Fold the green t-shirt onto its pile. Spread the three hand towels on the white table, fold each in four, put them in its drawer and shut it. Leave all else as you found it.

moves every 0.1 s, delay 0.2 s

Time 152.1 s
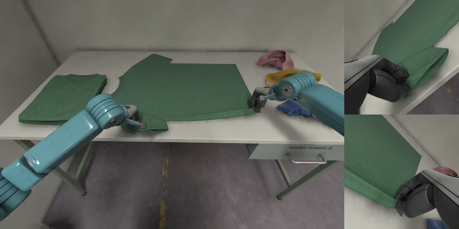C546 R588619372500600500502500600000t511544621i518555624m503556625e608566278 L463618343500600500499500400000t519454621i527442625m505446623e408589274 E500546

R500499474m502489495 L499496474
R500499473t507525488i500481491 L500496473i498521491
R500499472i495485493 L500498472
R500499472 L500498472
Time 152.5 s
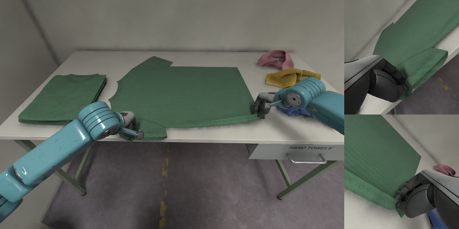C546 R588619362500600500502500600000t512544622i525552624m504557625e616566270 L463616333500600500499500400000t517454621i520441626m504446623e404590269 E500546

R500499472i496484492m500488494 L499498472i504521491m500505498
R500500473t507525488 L499498473
R500500474 L499498475t501478489e493500492
R500500477i497483491m502487494 L500498477
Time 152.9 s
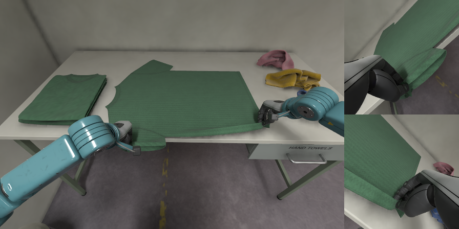C546 R588618350500600500502500600000t512545622i523552624m504557626e623564261 L463615321500600500499500400000t518454621i516441625m504446623e401592265 E500546

R500500479 L500498479t501478489
R499500482 L499499482m501505498
R499500486t507525487 L500499486i503523491
R500500491 L500500490i503523490
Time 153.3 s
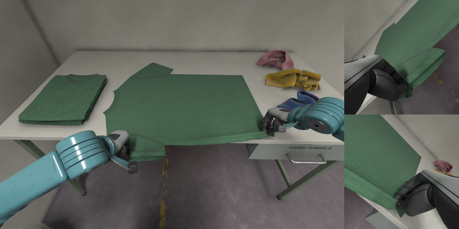C546 R588618340500600500502500600000t512545622i523553624m504557626e627561254 L463614311500600500499500400000t518452621i516440626m504447623e399593261 E500546

Lt501478488
R500500499 Lm500505497
Li494523490m500503499
hold
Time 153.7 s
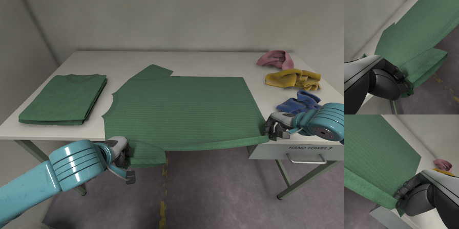C546 R588618335500600500502500600000t512545622i524553624m504558626e629559251 L462614307500600500499500400000t522452621i526440626m505451621e398594259 E500546

hold
Lt499478488
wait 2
Li494523490
hold
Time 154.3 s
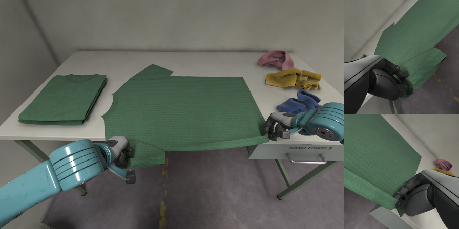C546 R588618335500600500502500600000t512545622i524553624m504558626e629559251 L462614307500600500499500400000t520451621i526441626m505451622e398594259 E500546

Li496525489
hold
hold
hold
